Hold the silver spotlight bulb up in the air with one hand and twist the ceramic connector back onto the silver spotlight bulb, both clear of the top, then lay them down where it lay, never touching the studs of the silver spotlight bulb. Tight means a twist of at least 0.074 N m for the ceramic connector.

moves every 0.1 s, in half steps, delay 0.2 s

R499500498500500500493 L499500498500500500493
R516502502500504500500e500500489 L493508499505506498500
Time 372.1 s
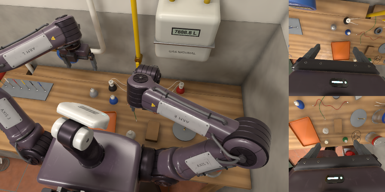C558 R496678343500600500599500484110e552616288 L424675398500600500599500484110e377612338

R541508508502508499478e501502473 L485522500512514497480
R568514516502514499500e507506466 L475540502521524493500
R596518523502518499465e506508464 L469558505530532489470e386562494
R611522529502522499500e498506461 L466568506535538485500e370594498
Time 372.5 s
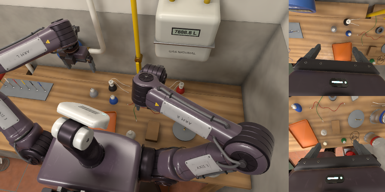C558 R505680345500600500597500477094e552617283 L421681398503600508596499473092e366615337

R617524531504524498479e499504472 L464568507534540483500e374618497
R619522531503524497500 L465564505533540481500e383638488
R620524528503524497489 L466564502532538479500e397658476
R619528526503526497500e511506504 L470566500529538476500e416672458
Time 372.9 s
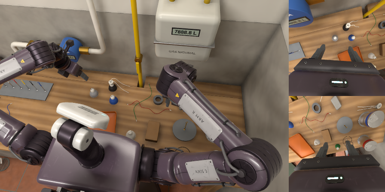C558 R527685351500600502593501463058e553618277 L414694400519594527586497449077e345632337

R619530522503532497500e510508509 L471566500525538473500e440674439
R618536515501538497500e517514514 L467564499525538473500
R618542509501542497500e521516517 L467562499525536473500
R617546507501546497500e510504517 L478560499524534474500
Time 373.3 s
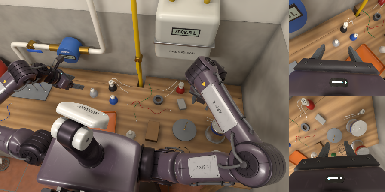C558 R556692356501600503580501440048e557621278 L406711401550579537563496423077e324678323

R616548505501548497500e511506524 L487562501521530478500e503548442
R611550503501546497500 L496562506516526482500e500506465
R600554504501542497500 L506558508513520485500e496480491
R581562501499534498500 L513548510508514488500e496470506
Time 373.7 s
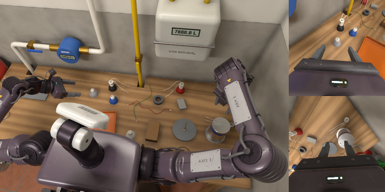C558 R581703357502600502555501417048e561624282 L403725402571562533543499410077e324690310

R560570497499524498500 L514536507505510491500e497472517
R540578496501516497500 L509520505
R525582491502510499500
R516572491e531544501 L501500497500500500500
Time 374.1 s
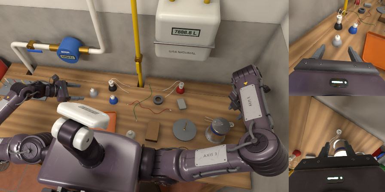C558 R595719356503600501538500407048e568632286 L406733404577556529535500406077e323685312

R510554493502502499500
R505532498
R501512497499502498500
hold
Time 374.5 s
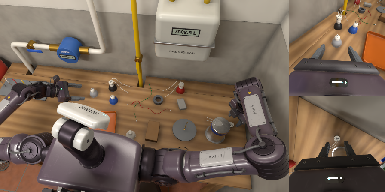C558 R598731355503600502536501407048e573639286 L406733404577556529535500406077e323685313

hold
hold
hold
hold
hold
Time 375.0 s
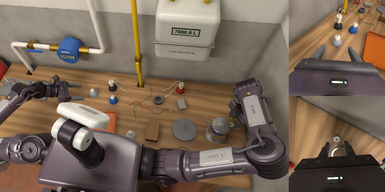C558 R598732355503600501535500406048e573639286 L406733404577556529535500406077e323685313

R498496496 L498498496
hold
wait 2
R499502498 L503500501500500500497
R499520498 L520512506
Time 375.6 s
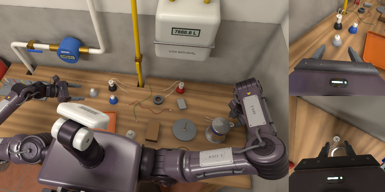C558 R598731355503600501535500406048e573639286 L406733404577556529535500406077e323685312

R499540498 L539526513
R501546497 L548532518
R501540497 L546530519
R501528497 L536524512502500499497
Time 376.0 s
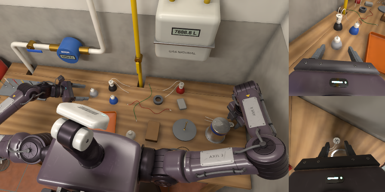C558 R598738355503600501535500406048e575642287 L413738406577556529535500406074e324681320

R499518498 L525516507
R499512498 L515508504
R499506498 L508506503
R499502498
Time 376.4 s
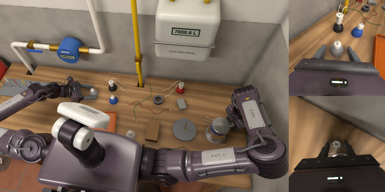C558 R598743355503600501535500406048e576644287 L419742409578556529535500406071e325678327

hold
R498498496500500500460 L499498498500500500460
R499498498500500500460 L501498497500500500460
R499498498500500500460 L500498500500500500460
hold
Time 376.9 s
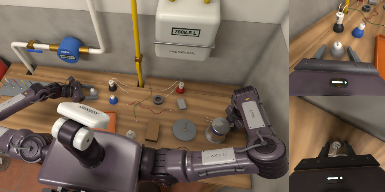C558 R598744355503600501535500406048e576645288 L420743409578556529535500406071e325678328

R499498498500500500460
R499498498502500499471 L498498496500500500460
L498498496500500500490
L499498498500500500490
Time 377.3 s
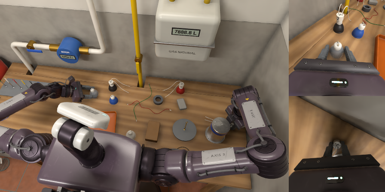C558 R598744355503600501535500406026e576645288 L420743409578556529535500406049e325678329

L500500500500500500490
hold
hold
hold
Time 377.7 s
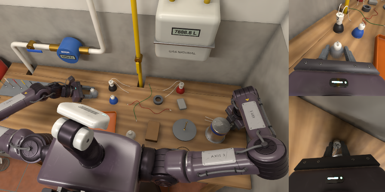C558 R598744355504600502535500406026e576645287 L420743409578556529535500406048e326677329

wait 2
R499482498 L498488496
R497462499 L500478496
R495438498500498500500 L511466491502504499500
R494420501 L525458482502508499500
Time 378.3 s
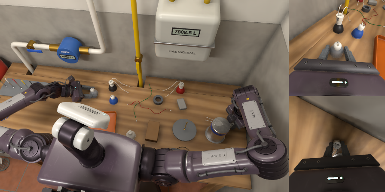C558 R598740355504600502535500406026e576644286 L420741409577556529535500406048e325678328

R489408505498496501500 L537456475500512500500
R483406510498490501500e469452509 L548458470500514500500
R468410512500480500500e466450506 L556464464500518500500
R457418511500468500500 L561468460500520500500e509490535
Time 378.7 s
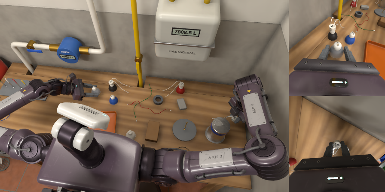C558 R596724356503600501538500407026e572638285 L427733405579556524529500404048e325677328

R448434506500452500500 L564474456499520498500e512490536
R442446502500440500500 L567482455499520498500
R436454498500434500500 L569484454502520499500
R433460497499430503500 L569492454500520500500
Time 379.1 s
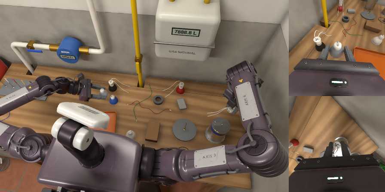C558 R585706359503600503568500427026e563626284 L442726395582556510512500401048e329674337

R431468498499428503500 L569494454500522500500
R429474499500430500500 L569494454500522500500
R424484496500430500500 L569494454500522500500e542480560
R419492494500428500500 L568494452499522498500e548478560
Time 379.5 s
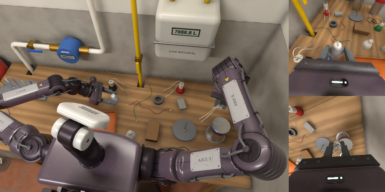C558 R570699359501600503596500473026e558621281 L458725384583556497496500400048e335670349

R419496494500430500500e504502498 L567494453500522500500
R419498494501430502500 L566494456502520499500
R420500496499430503500e507504510 L567494455502520499500
R418498497500430500500e505504517 L567494455500522500500
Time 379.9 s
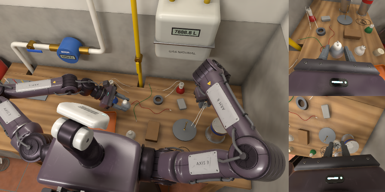C558 R554698359500600504598499520026e557620280 L471724375581556484481500402048e343666358

R417498495500430500500 L566496456499522498500
R417500495501430502500e499496522 L565494454499522498500
R417498495501428502500e501498528 L565494454500522500500
R419500494499428503500e503500536 L564494456500520500500
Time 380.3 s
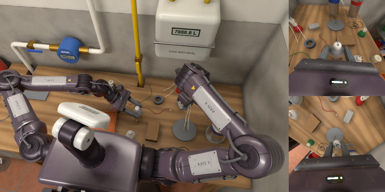C558 R536698359499600503573499568026e557621282 L486723365578556471465500406048e357664370

R419500494498430501500e501500541 L552496464500516500500
R419500494500434500500e500502548 L535496476502510499500
R421502494501442502500e499500547 L516496486502506499500
R427508493501452502500e497500547
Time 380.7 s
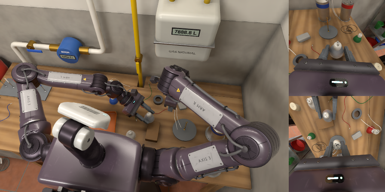C558 R516698358497600501521500598026e557620291 L500723356572556460451500413048e375663378

R432514491501464502500e496504550
R439518490500476500500e497508552
R453516492500484500500e494504542
R467512495499490503500
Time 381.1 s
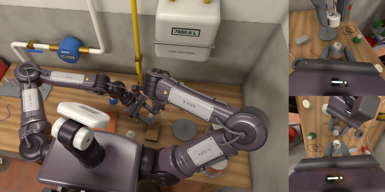C558 R501701357497600500492500600026e556621301 L500722355572556459451500413048e376663378

R482506495499494503500
hold
hold
hold
